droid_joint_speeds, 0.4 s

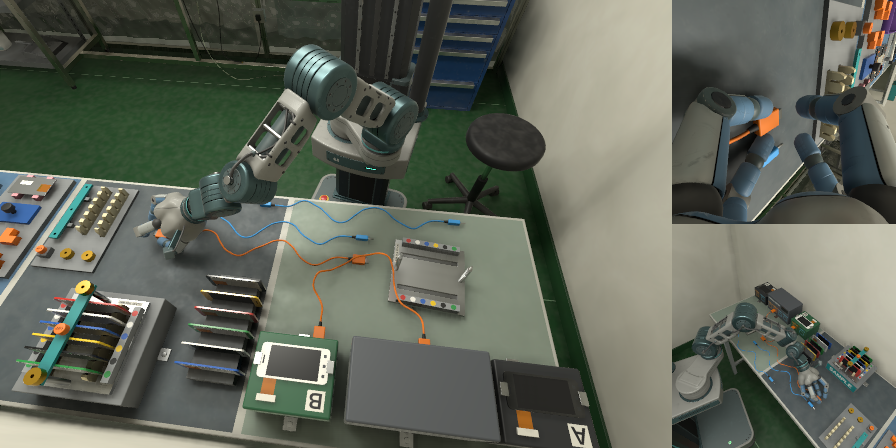R joints -44 71 41 91 38 8 78, 579 -316 31, 16 -76 -63, -61 -58 55, 38, tips 0 -28 158, 29 0 158, 0 29 158, -29 0 158. Torso joints 518. Base. Camera 822 217 689, -51 -18 -84, -34 94 0

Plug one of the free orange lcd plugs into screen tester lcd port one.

[0.00, 0.00, 0.01, 0.01, 0.00, -0.01, 0.01, 0.95, 0.000, 0.030, -0.017, -0.042, 0.000, -0.025, 0.000, -0.043, -0.025, 0.044, 0.000, -0.025, 0.000, 0.000, 0.000, 0.000]
